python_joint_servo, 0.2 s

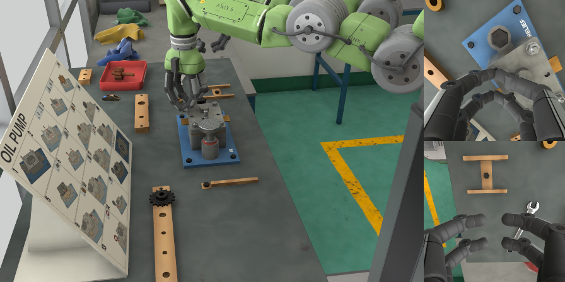R joints 33 -12 88 38 117 152 83, 445 -432 110, 0 0 -100, 100 1 0, 18, tips 18 -17 131, 18 17 130, -18 17 130, -18 -17 130. L joints -37 33 59 5 40 -119 42, 533 -149 87, 0 0 -100, -81 58 -1, 0, tips 18 8 144, 18 -6 145, -18 -5 145, -18 4 146. Torso joints 813. Base. Camera 584 834 606, -10 -84 -54, -99 12 -2
right.servo_j([0.572, -0.206, 1.538, 0.665, 2.036, 2.650, 1.453])
right.gripper.move(0.018)
right.move_thumb(0.018, -0.017, 0.131)
right.move_index(0.018, 0.017, 0.130)
right.move_middle(-0.018, 0.017, 0.130)
right.move_ring(-0.018, -0.017, 0.130)
left.servo_j([-0.653, 0.577, 1.023, 0.090, 0.702, -2.074, 0.734])
left.gripper.move(0.000)
left.move_thumb(0.018, 0.008, 0.144)
left.move_index(0.018, -0.006, 0.145)
left.move_middle(-0.018, -0.005, 0.145)
left.move_ring(-0.018, 0.004, 0.146)
torso.move(0.813)
base.move(0.000, 0.000, 0.000)

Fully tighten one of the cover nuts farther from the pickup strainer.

right.servo_j([0.572, -0.204, 1.537, 0.664, 2.036, 2.651, 1.453])
right.move_index(0.018, 0.016, 0.130)
right.move_middle(-0.018, 0.017, 0.131)
right.move_ring(-0.018, -0.016, 0.131)
left.servo_j([-0.653, 0.598, 0.964, 0.135, 0.710, -2.085, 0.479])
left.move_thumb(0.018, -0.013, 0.132)
left.move_index(0.018, 0.027, 0.122)
left.move_middle(-0.018, 0.030, 0.120)
left.move_ring(-0.018, -0.031, 0.120)
